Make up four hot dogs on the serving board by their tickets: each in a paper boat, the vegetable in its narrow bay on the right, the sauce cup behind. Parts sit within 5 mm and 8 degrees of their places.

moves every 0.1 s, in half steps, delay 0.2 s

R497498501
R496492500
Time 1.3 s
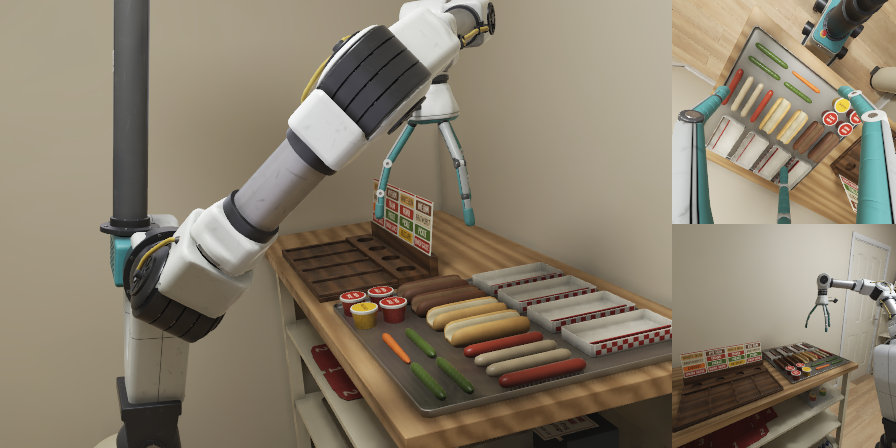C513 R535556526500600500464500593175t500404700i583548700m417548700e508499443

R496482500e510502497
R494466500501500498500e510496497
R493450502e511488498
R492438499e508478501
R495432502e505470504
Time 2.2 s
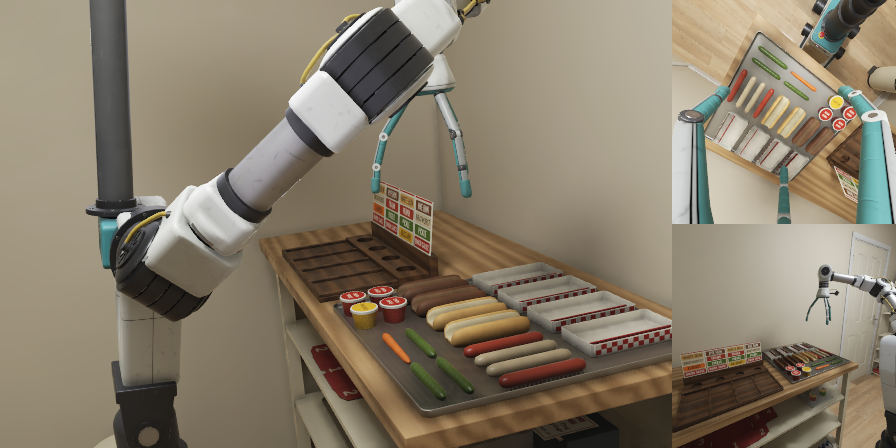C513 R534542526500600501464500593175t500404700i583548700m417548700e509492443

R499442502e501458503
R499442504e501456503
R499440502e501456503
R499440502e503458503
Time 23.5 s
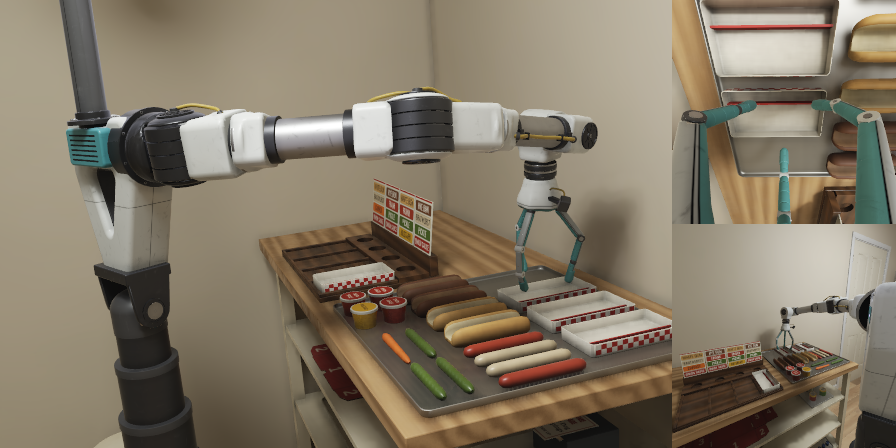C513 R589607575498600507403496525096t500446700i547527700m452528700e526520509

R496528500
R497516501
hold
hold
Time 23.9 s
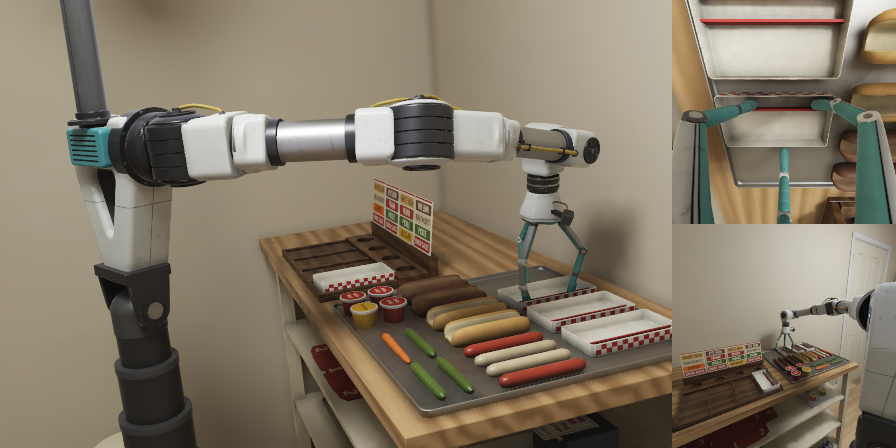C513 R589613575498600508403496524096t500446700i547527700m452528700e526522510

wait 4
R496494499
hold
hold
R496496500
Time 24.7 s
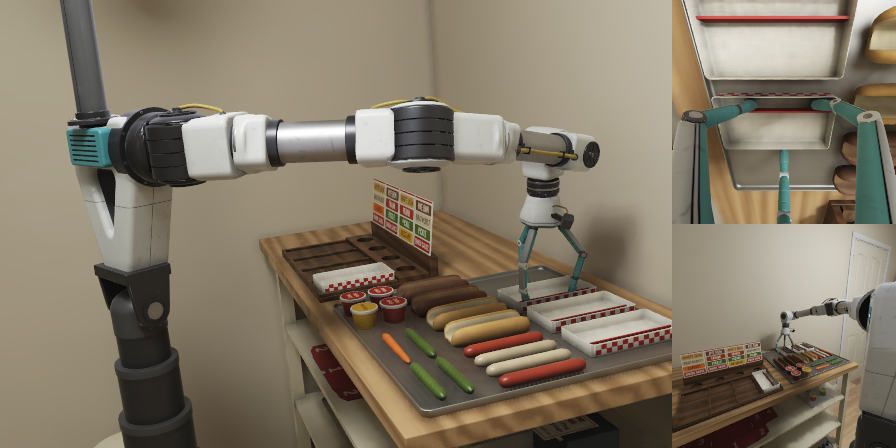C513 R589614575498600507403496524096t500446700i547527700m452528700e526522510

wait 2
Rt500504500i496498500m504498500
hold
Rt500505500i496498500m504497500
Rt500501500m502499500
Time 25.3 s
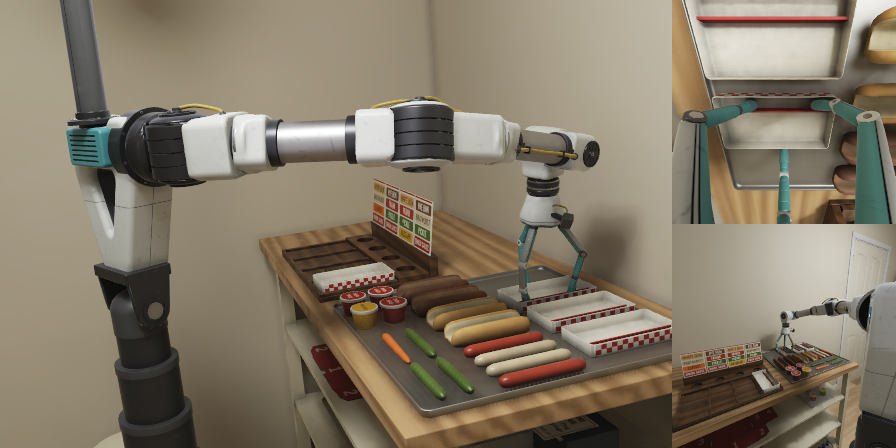C513 R589614575498600508403496524091t500449700i544525700m455526700e526522510

Rt500505499i493496499m508495499
Rt500506499i491495499m510494499
R496490499t500508499i491495499m511494499
R496480499t500508499i492498499m512493499
R496464499t500505500i494500500m509494500
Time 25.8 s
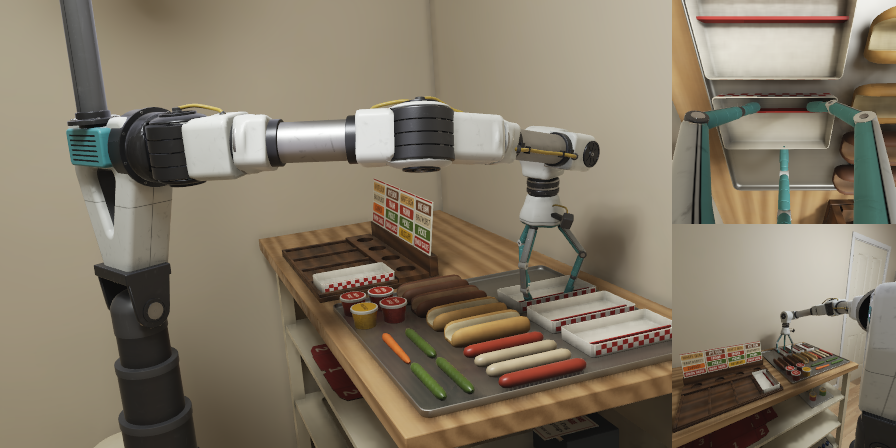C513 R589614575498600507403496524083t500453699i540521699m456525699e526522510

R496450500t500501500i496502500m507495500
R496440500i497503500m505496499
R496436500t500499500i498502500m505497499
R496446500i500502500m504497500
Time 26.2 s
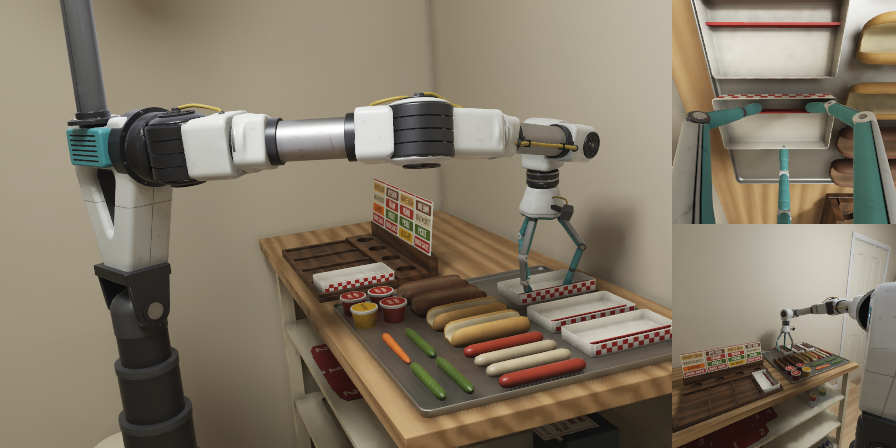C513 R589607575498600508403496524082t500454699i539522699m456525700e526520509

R497464501i500501500m504498500
R498482499
hold
Rt500499500i500501500m503498500
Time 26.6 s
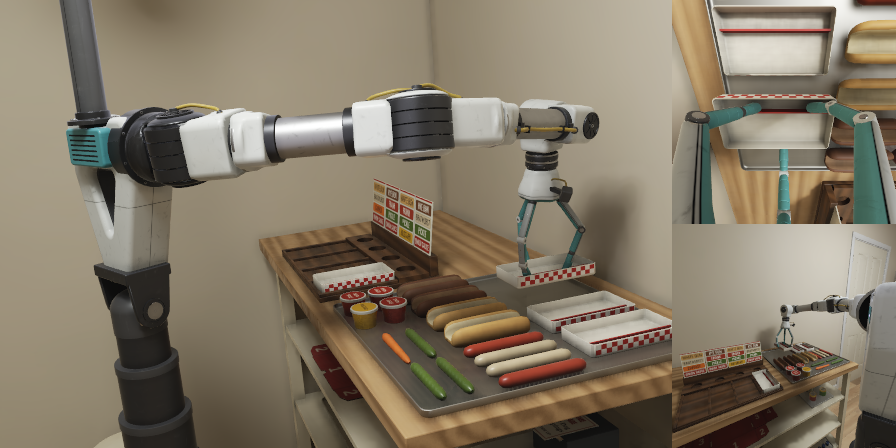C513 R589601575498600508403496524083t500454699i540522699m456525699e526518508

hold
R493494502
R479482505i500501500m503499500
R460470508e494484481
R430466516
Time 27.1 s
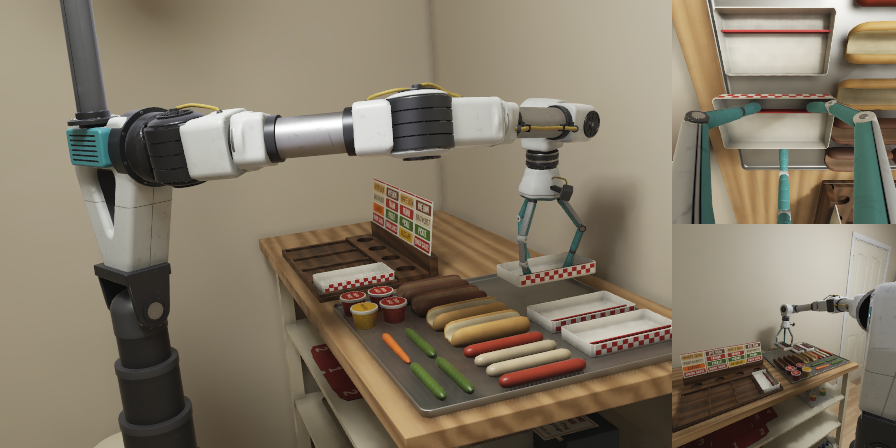C513 R589600575498600507403496524084t500453699i540522699m456525699e525518508

R402474522m502498500
R375484530
R361492533
R354496534m503498500
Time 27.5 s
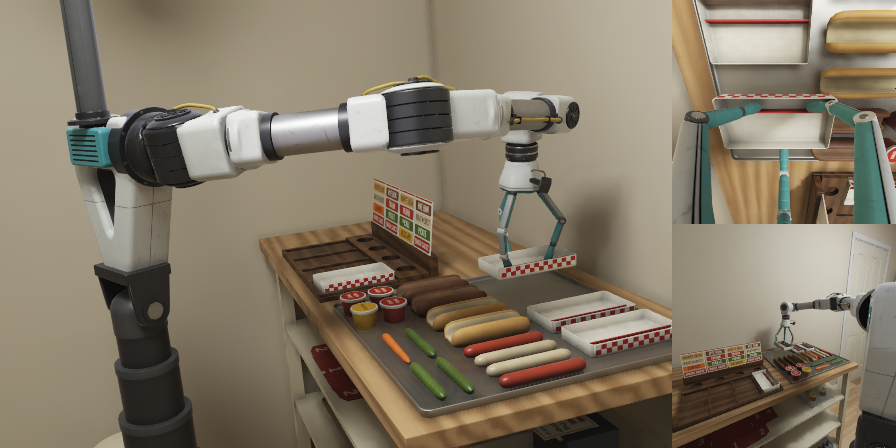C513 R576596578498600508403496524084t500453699i541522699m455525699e524515501

R351498537t500501500i499501500
R353500538m504498500
R353500543e497496497
R356500548m503498500e504494512
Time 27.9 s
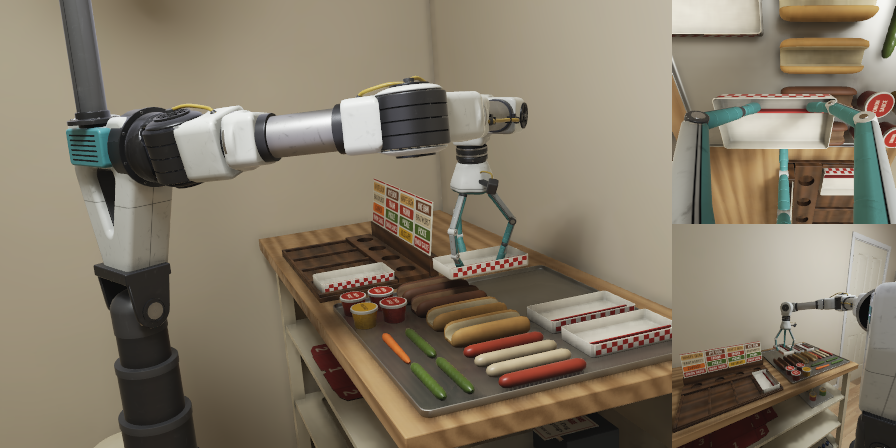C513 R552596584499600507403497525084t500453699i541522699m455525699e522515496

R358500557e508486529
R364500566499500502500e515488551
R368500576
R375500585t500500501i500501500
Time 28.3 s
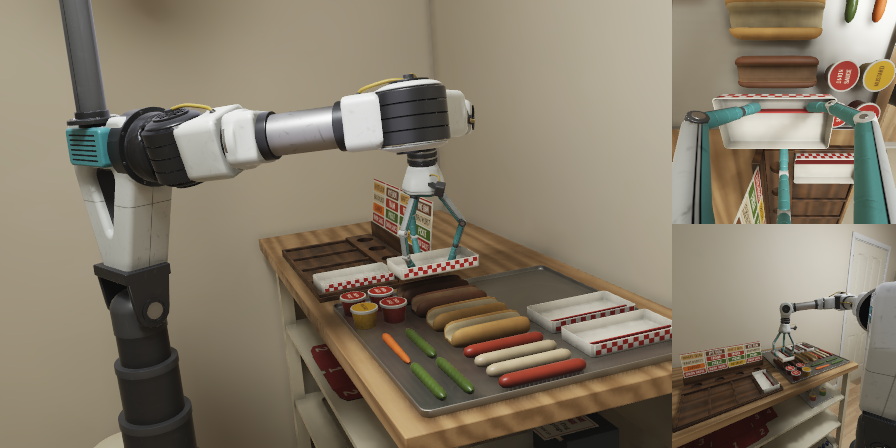C513 R530597593498600507403497525084t500453699i541522699m455525700e523513500

R383502594
R394500605500500500500i500502500
R401500614t500501499e511490633
R409500621i499501500e504490641
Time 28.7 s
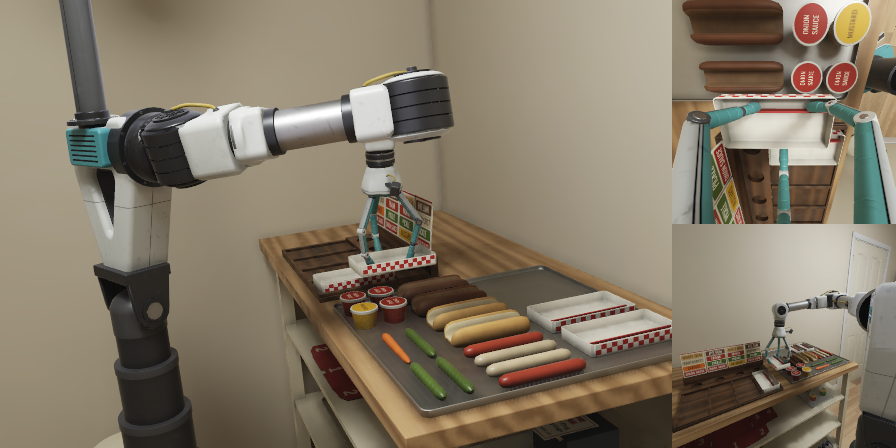C513 R511597608498600507403497525084t500453700i541523699m455525700e527511517

R416500626i498500500e495488642
R421500628i499500500
R426502626
R432508616i499501500
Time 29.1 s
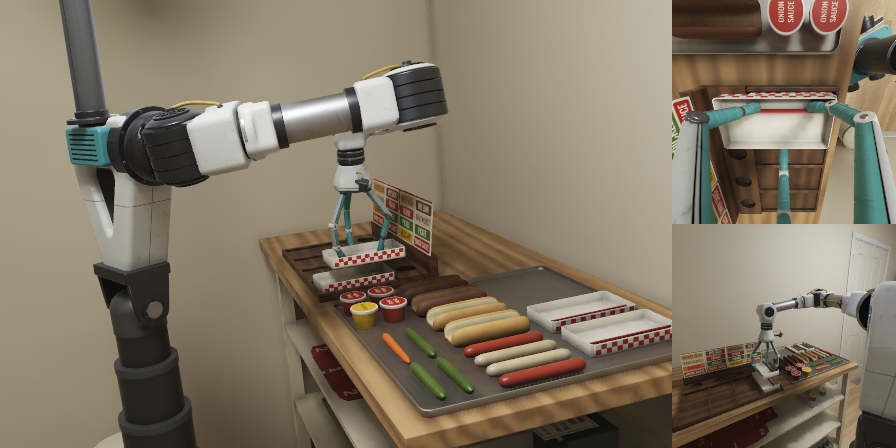C513 R498598628498600506403497525084t500453699i541523699m455525700e527509541

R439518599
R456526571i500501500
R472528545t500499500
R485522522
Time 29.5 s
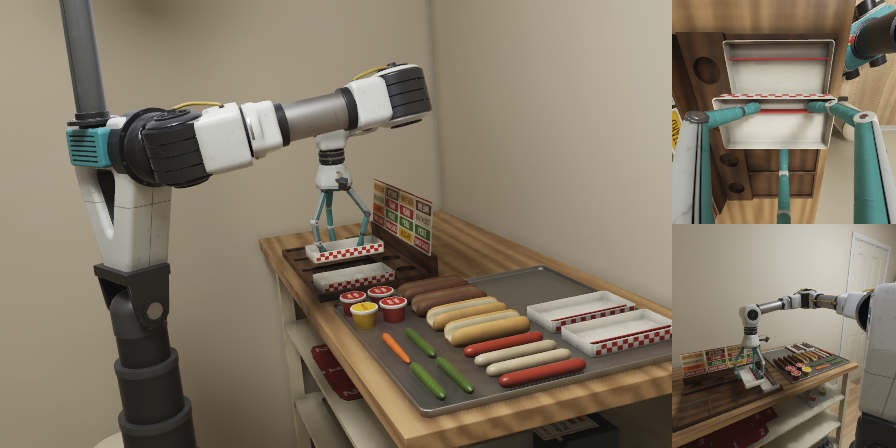C513 R488600645498600506403497525084t500453699i541523699m455525700e522510560

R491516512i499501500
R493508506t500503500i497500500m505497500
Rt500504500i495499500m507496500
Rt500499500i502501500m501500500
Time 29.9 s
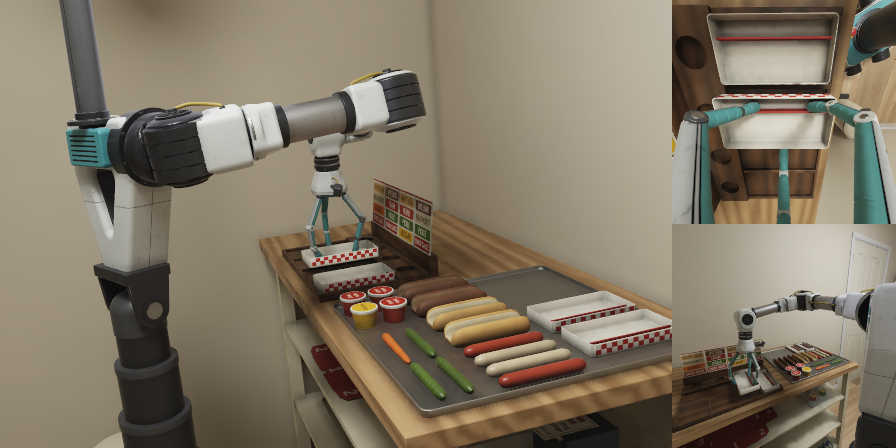C513 R486603648498600507403497525082t500453699i540523699m458524700e521512563

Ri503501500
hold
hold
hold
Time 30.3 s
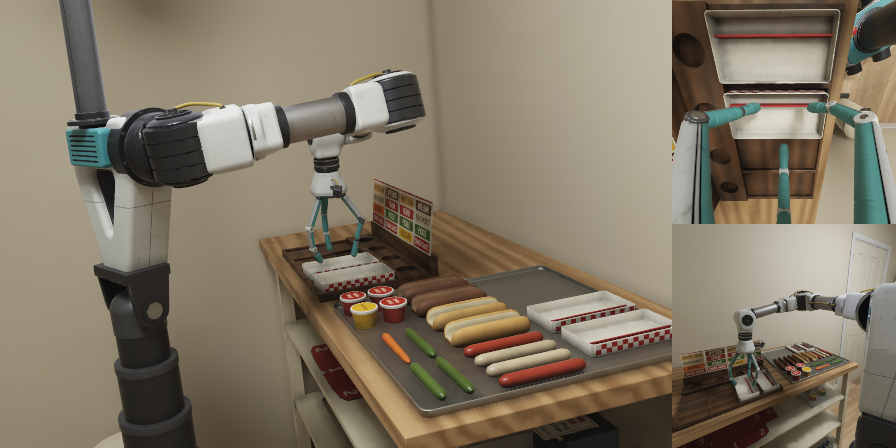C513 R486604648498600507403496525082t500452699i541524699m459524699e521513563

hold
Rt500494500i506503500m494503500
Rm494504500
Ri505503500
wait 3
R497506501
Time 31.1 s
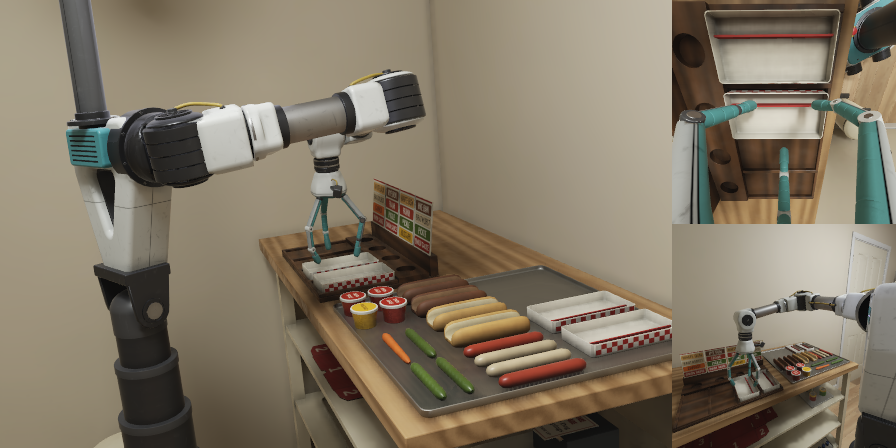C513 R486604648498600507403497525095t500446699i547527699m453527699e521513563

R496518505
R496530505
R496534505
R497534503502500501500
R497528501
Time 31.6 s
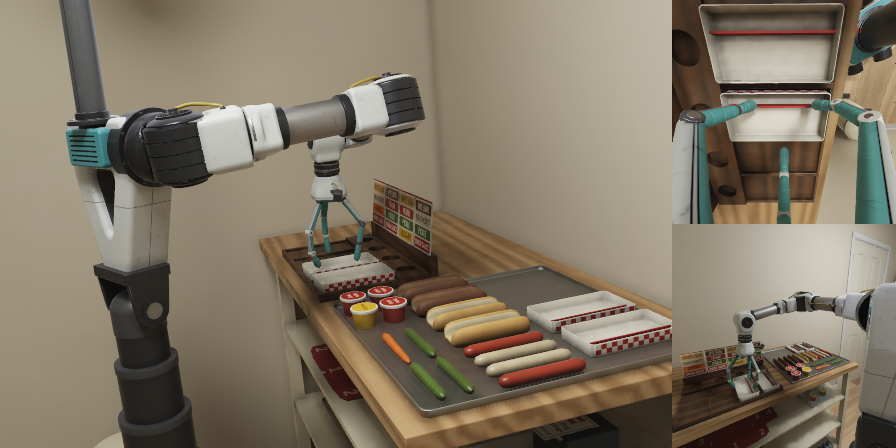C513 R486608649498600507403497525095t500446699i547527699m453527699e521515565

R497520501
hold
hold
hold
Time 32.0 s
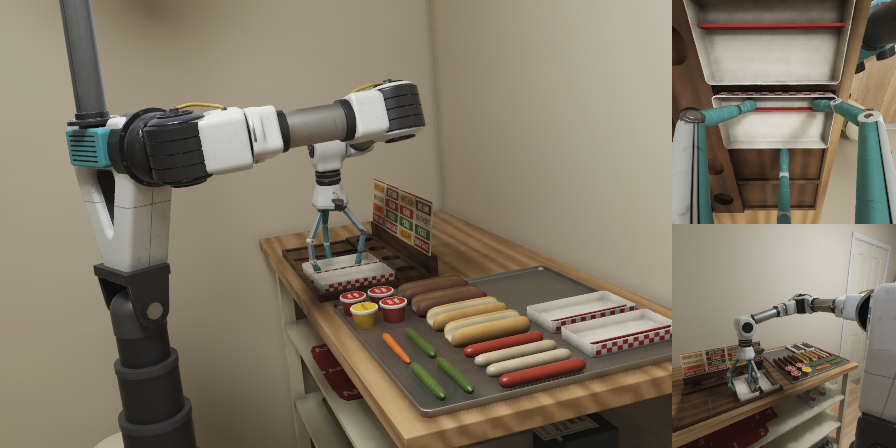C513 R486612649498600508403496525095t500446699i547527699m453527699e521517565

hold
hold
R498498499
R499500497
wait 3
